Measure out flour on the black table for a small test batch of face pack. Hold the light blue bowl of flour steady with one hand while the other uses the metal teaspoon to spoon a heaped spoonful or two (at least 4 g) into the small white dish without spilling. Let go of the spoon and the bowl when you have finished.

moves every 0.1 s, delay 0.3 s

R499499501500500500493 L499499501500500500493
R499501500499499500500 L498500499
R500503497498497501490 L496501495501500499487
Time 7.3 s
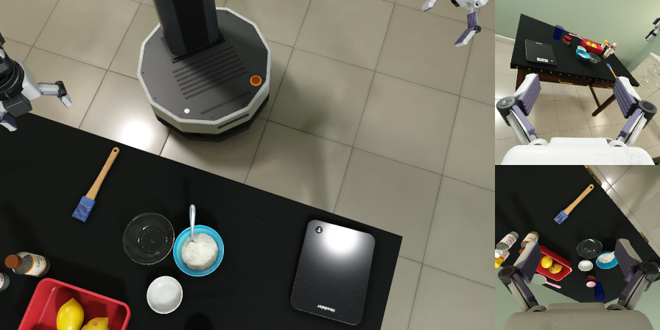C572 R403689337500600500590500544096e364606400 L603700390438510423426460554096e601641478

R501506492496493502500 L492503489503500499500
R501510486494488503493 L488506482505501498493
R502514481492484504500 L483509476507501497500
R503516476490480505493 L479511471508500496493
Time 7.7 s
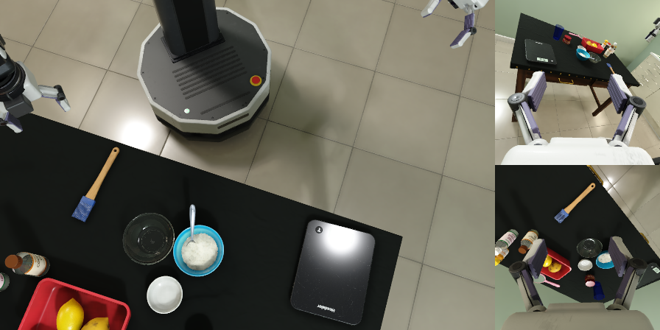C572 R403690336499600498589502546083e364606399 L602700388438511423426460554083e600641477

R506517473489476505500 L476513468508500496500
R509518471488473506493 L474514466508500495493
R512519469487470507500 L471515463509500494500
R515519468487468508493 L469516462508500494493
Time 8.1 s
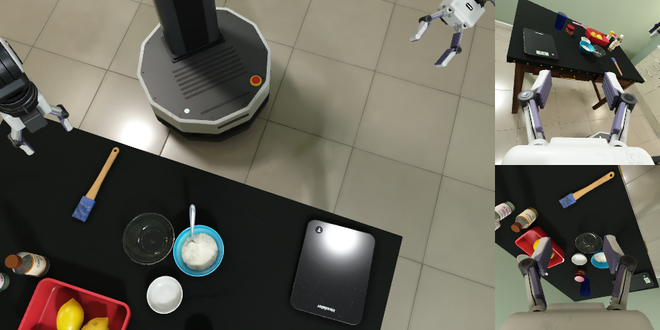C572 R404696326495599486574513566069e369606395 L595705377438521425425458551070e595639466

R518518468487467508500 L468516462507500494500
R521518469487466508493 L467516463507500494493
R523517472488466508500 L466516466506499494500
R524517474489466508493 L465516469505499494493
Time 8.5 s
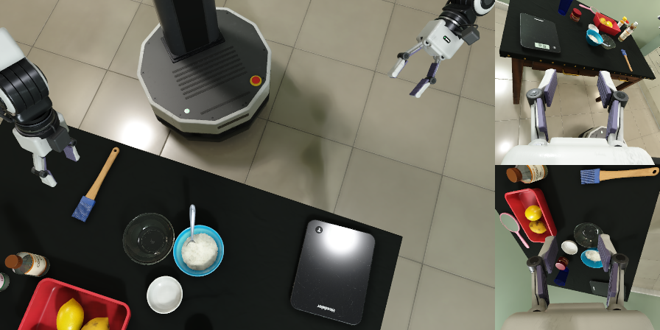C572 R410705313494594467537532587056e378608388 L582711361439535429422458546056e585638450

R524517477489467507500 L465516472505499495500
R524516479490469506493 L464515475505500496493
R525516480490470506500 L461516477504500496500
R525517479489469507500 L458518477504500495500
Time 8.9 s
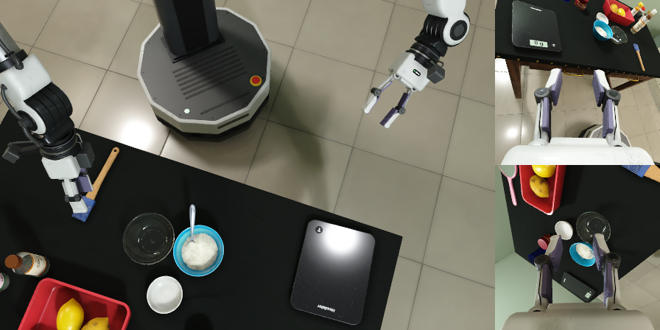C572 R419713301503588452489548587043e387613381 L568719347443546432418461542043e571639435

R526520478489468507500 L454519475503500495500
R526521478488467507500 L452520474502501495500
R527522479487465508500 L450522473502501496500
R529524481486463508500 L449521473501500496500
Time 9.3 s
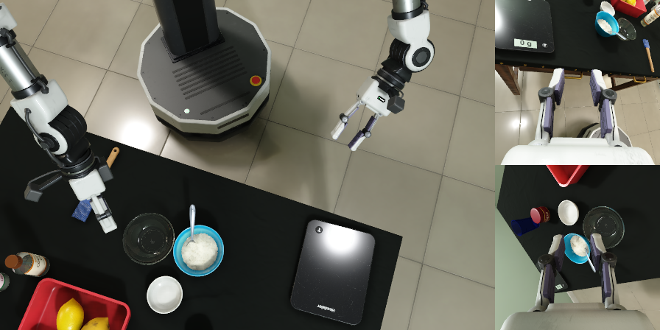C572 R429721292517582445449555566036e394619373 L551726336446554436416463540036e557642424

R529525483486463508500 L449521474499500497500
R527526485486463508500 L450520474
R524525489486465508500 L454519476497499500500
R522525492486466508500 L456517477496499501500
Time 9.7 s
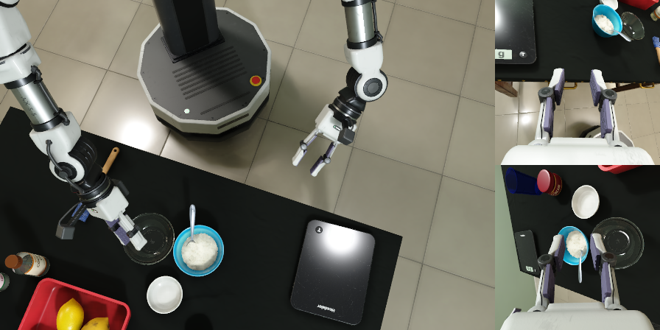C572 R441731282536576445419554522036e401631365 L530736324449559438414468540036e541649415

R518523494487470507500 L460515480496499502500
R514520496489474506500 L466513483496498503500
R510515498491481505500 L474510488
R506510499493487503500 L483506493497499502500
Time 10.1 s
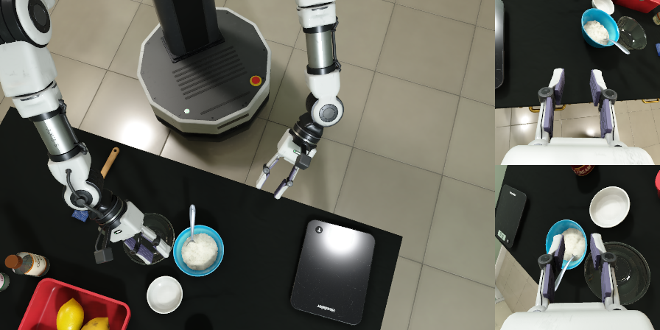C572 R451742277552572454415543471036e408646359 L510744314449557436414469541036e528661410

R503504500496493502500 L491502497
R501501502 L498499500499499501500
hold
hold
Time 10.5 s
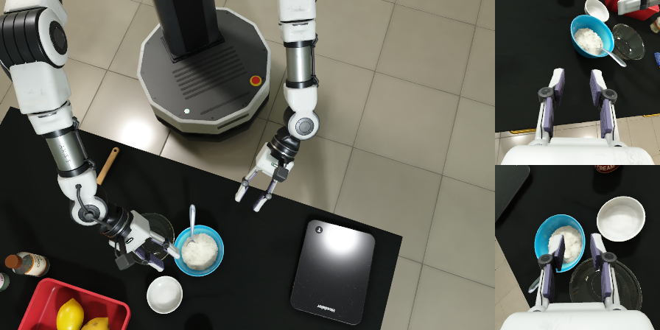C572 R454749276559570460423533446036e411657356 L500748308448553433415468541036e522671408

L500499503
hold
R500498502
R500497503
hold
R501497502
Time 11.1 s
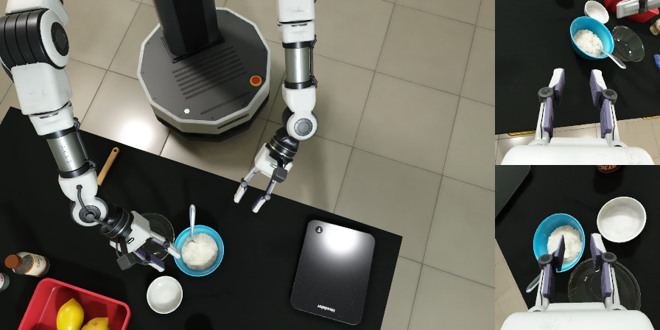C572 R454749276558571460423532445036e411658356 L500748308448553433414467540036e522672408

hold
hold
R501507501500500499496
R502515501
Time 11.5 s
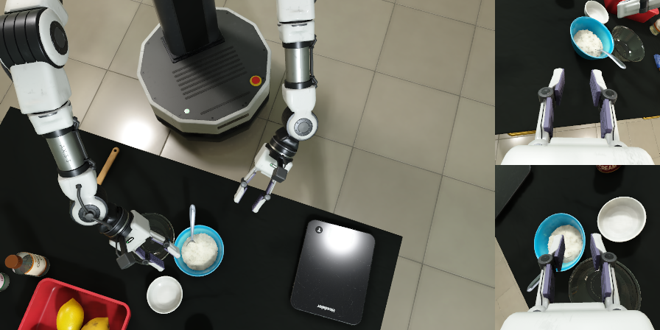C572 R454749276558571460423533445036e411657356 L500748308448553433414467540036e522672408

R504522500
R505524499499499500500
R505520500
R504513500499499501493
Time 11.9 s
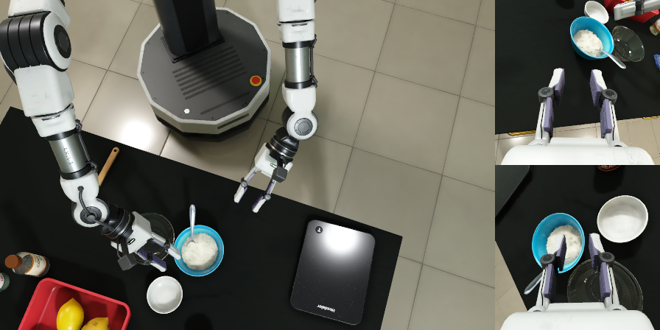C572 R455752276559570460423533445032e412660356 L500748308448553433414467540036e522672408

R505508500
R506507500499500500490
R505505500
R503502500500501500500
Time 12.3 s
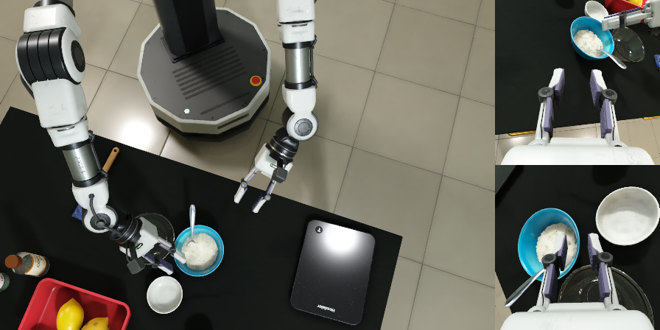C572 R456760274559570460424533444025e415669355 L500748308448553433414467540036e522672408

R501500502
hold
hold
R500499502500500500485
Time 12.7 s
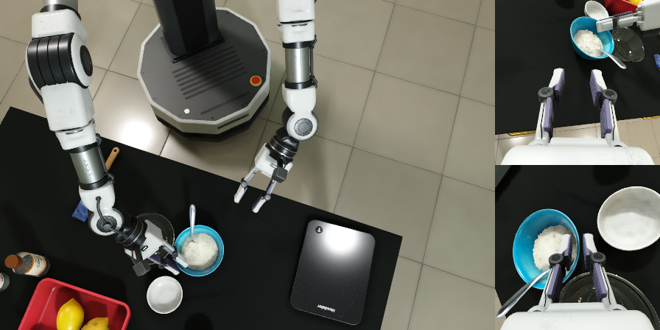C572 R458763273559570460424532444015e417673355 L500748308448553433414467540036e522672408

hold
hold
hold
hold
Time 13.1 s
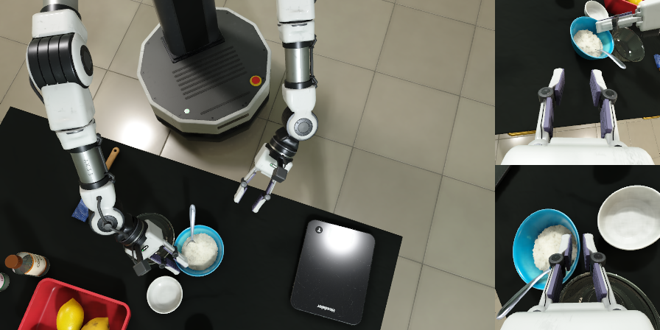C572 R458763274559570460424532444015e417673355 L500748308448553433414467540036e522672408

R501498503
R502497505499499500500
R504496508499498500500
R505496511500497500500
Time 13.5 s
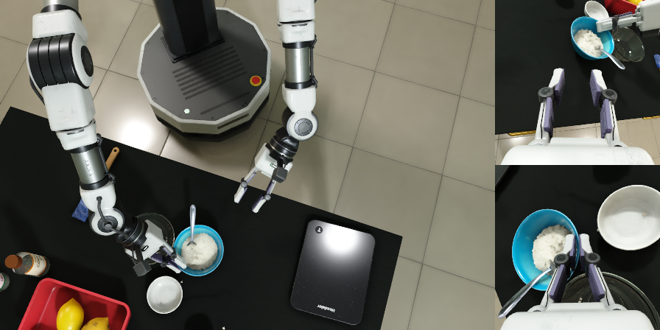C572 R458763274559570460424533444004e417673355 L500748308448553433414467540036e522672408

R507497514500496500500
R509497517500495499500
R511497521500494499500
R512498524501493500500
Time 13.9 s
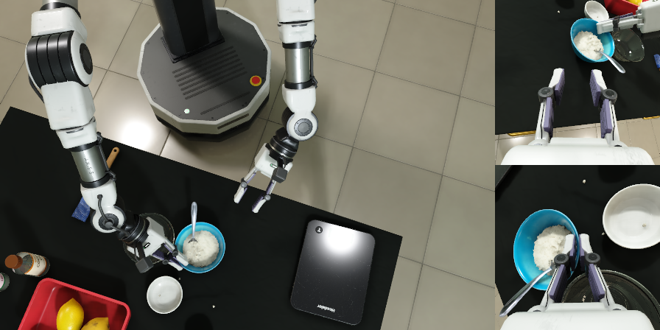C572 R460763276560570461425532442004e417671355 L500748308448553433414467540036e522672408

R514498527501492500500
R515498527500492500500
R514499526500492500500
R513499523500493499500
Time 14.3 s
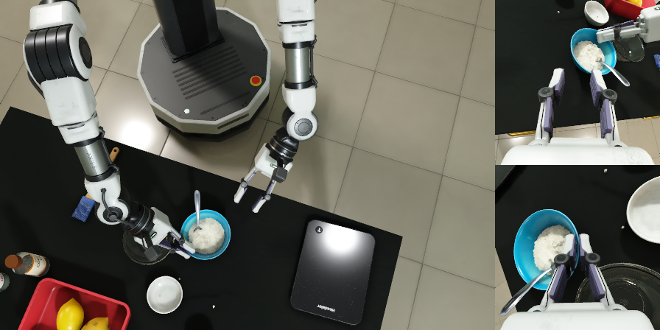C572 R464762283563570466430532436004e418667355 L500748308448553433414467540036e522672408

R511499520500494499500
R509499518500495500500
R507499515501496500500
R505500511501496500500
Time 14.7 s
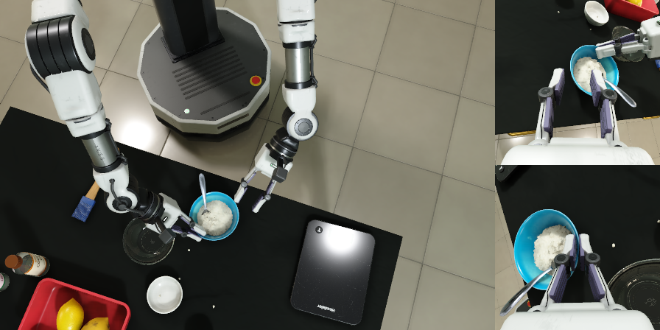C572 R470763293566570473437532429004e421663356 L500748308448553433414467540036e522672408

R504500508
R503500506
hold
hold
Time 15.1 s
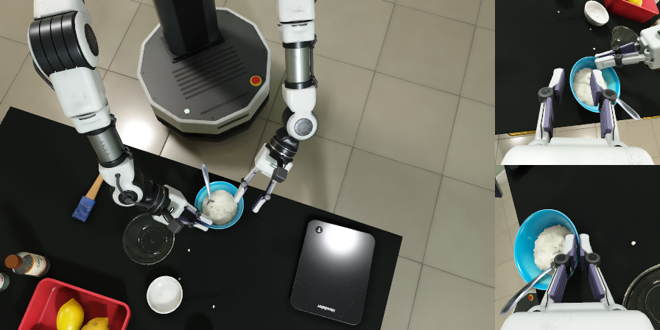C572 R473763298568570477441532426004e423661357 L500748308448553433414467540036e522672408

hold
hold
hold
hold
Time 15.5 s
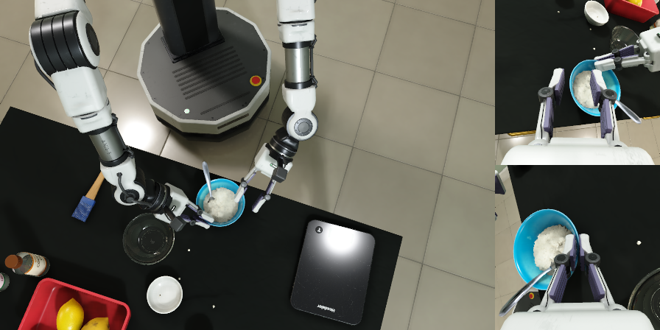C572 R474763299568570478442533425004e423661357 L500748308448553433414467540036e522672408

R500499501499499500520
hold
hold
hold
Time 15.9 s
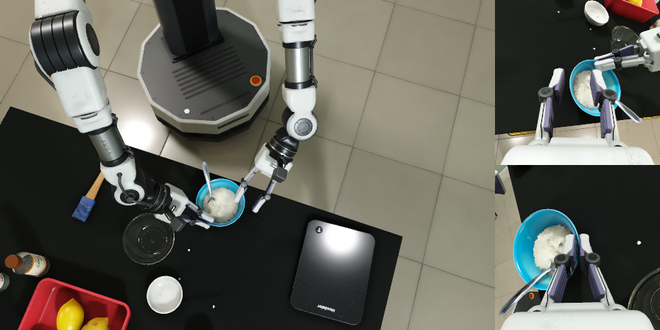C572 R474763299568570479442533425004e423661357 L500748308448553433414467540036e522672408

hold
R498496503
R495491503
R492486505
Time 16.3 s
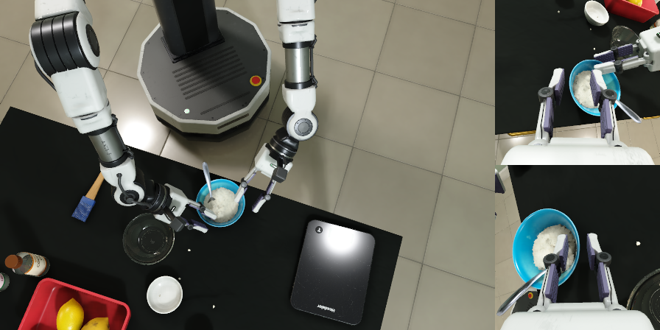C572 R474763299568570479443532424026e423661357 L500748308448553433414467540036e522672408

R490482508
R492479513503504505500
R495477521507508512516
R498477527507512519500
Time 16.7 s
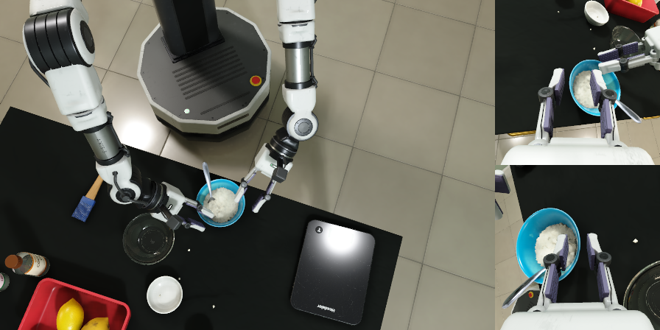C572 R472760300568570479443532424026e421658357 L500748308448553433414467540036e522672408

R498479530505515524500
R499483527500515524500
R499488522495512520500
R499494519493509516500 L500499502
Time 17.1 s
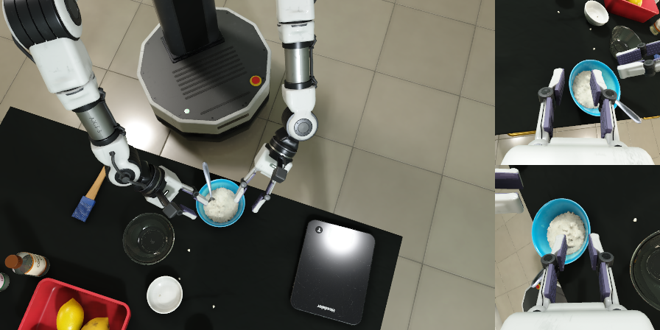C572 R469752307555580477431528433039e422643362 L500748308448553433414467540036e522672408

R498497518493508513500
R498499523488508512500
R498501531483508512500
R499501535479506506500
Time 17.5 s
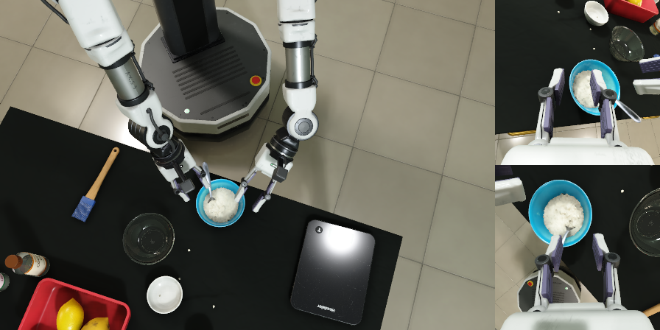C572 R469746315528591468416507446042e436630372 L500748308448553433414467540036e522672408

R499501535480505499500
R499501527485504495500
R499501519491503493500
R499500511496501495500
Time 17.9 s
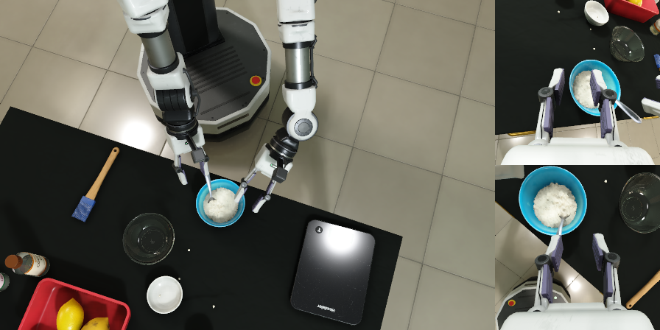C572 R468746324508586449412483457042e454627384 L500748308448553433414467540036e522672408

hold
R500499501
hold
hold
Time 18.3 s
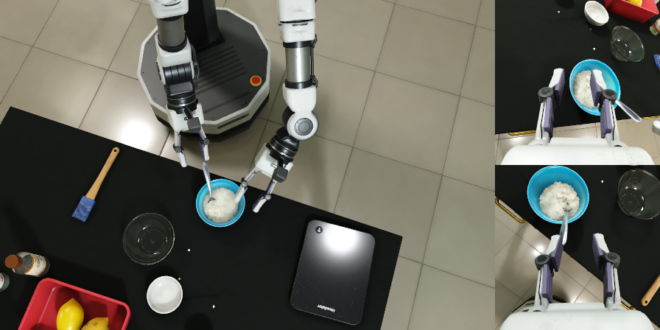C572 R468747335511574433408482464042e463630390 L500748308448553433414467540036e522672408

hold
hold
hold
hold
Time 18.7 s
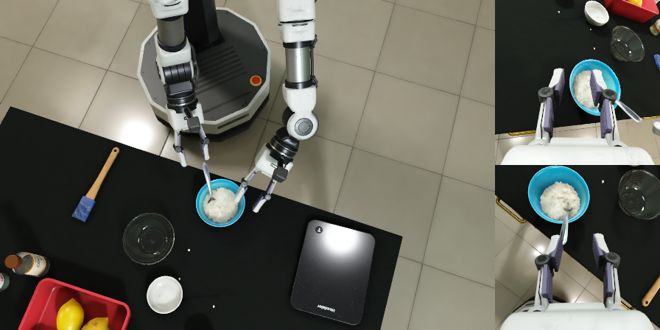C572 R468747335511574433408482464042e463630390 L500748308448553433414467540036e522672408

R501500501499501500496 L499500502499500500497
R504503501 L499504500498501501497
R508508500500502500500 L498510498497501502500
R511514499500504500500 L498517497494500503500
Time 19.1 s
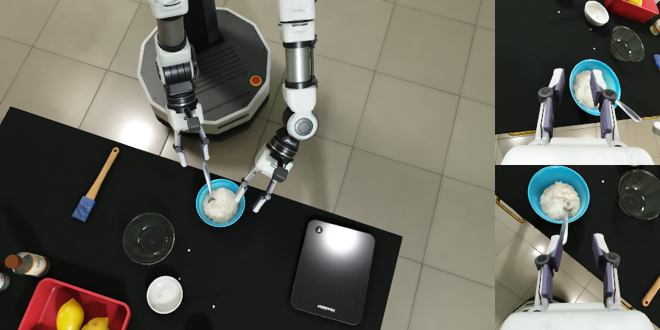C572 R468747335511574433408482464042e463630390 L500748308448553433414467540036e522672408

R513517499500505500500 L496521496492500503500
R510515498 L495519496493500503500
R506512498500502499500 L495514497494500503500
R502509497 L495510498
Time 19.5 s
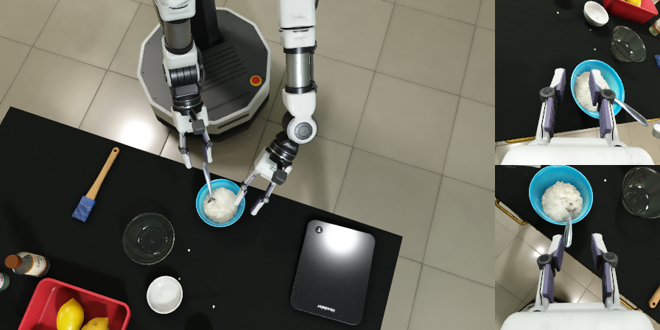C572 R470750334509573433407482468038e467634391 L499753307447549431416467542033e523679408

R501507497500500499492 L495508499498500501492
R500506497500500500500 L495506500
R500506498500500500483 L496505501500500500482
R500504498 L497502501
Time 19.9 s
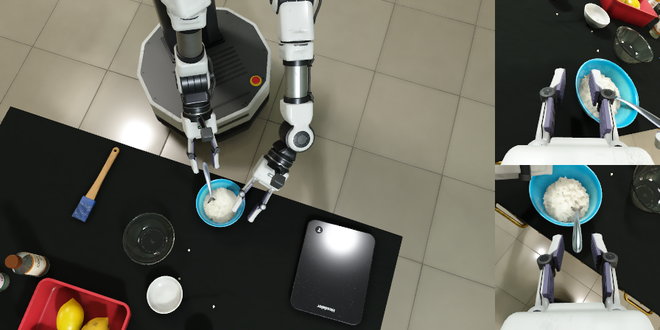C572 R474756332507573432406482471038e469640389 L497760304445541428417468545033e523694410

R500502499 L498501502
hold
hold
hold
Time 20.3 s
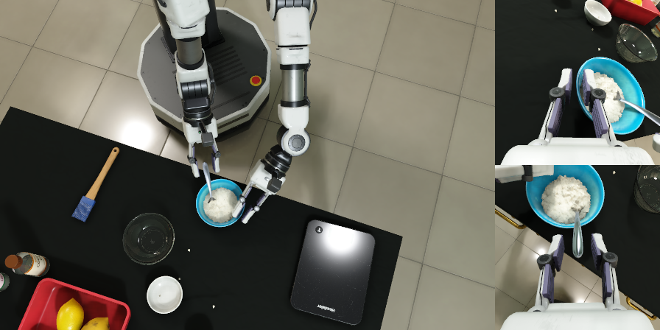C572 R474759331507573433406482471038e468642387 L496763303444541428417467545015e523702412

R500499501500500500479 L499498504500499500485
hold
hold
L500498504
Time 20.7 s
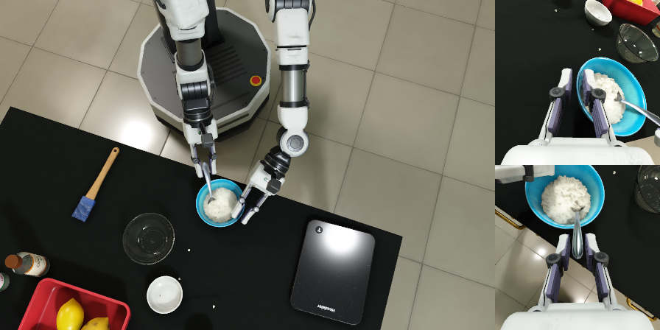C572 R474759331507573432406483471021e468642387 L496763303444541428417467545015e522704412

hold
hold
hold
hold
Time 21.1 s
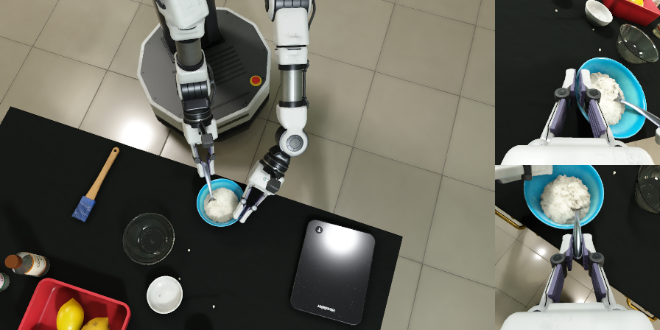C572 R474759331507574433406483471012e468642387 L495763303445541427417467545005e522703412

hold
hold
hold
hold
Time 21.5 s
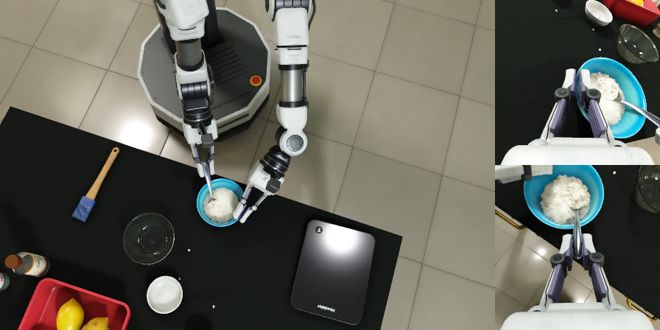C572 R474759331507573433406483471012e468642387 L495763303445541427417467545005e522702412

hold
hold
hold
hold
